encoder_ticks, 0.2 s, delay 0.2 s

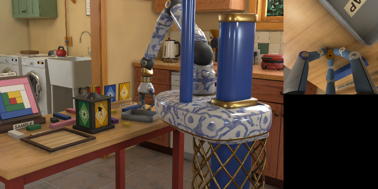R joints 11 44 20 119 -30 22 -16, 450 59 16, 0 5 -100, 66 75 4, 20, tips 0 -20 146, 15 8 145, -16 8 146. Torso joints 573. Base. Camera -1143 913 441, 87 -46 -19, -46 -89 0
2169,2549,2279,3398,1702,2298,1869,20,0,-20,146,15,8,145,-16,8,146,573,0,0,2048

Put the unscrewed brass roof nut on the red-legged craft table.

2170,2550,2279,3398,1702,2298,1868,26,0,-22,146,18,9,146,-18,10,146,573,0,0,2048
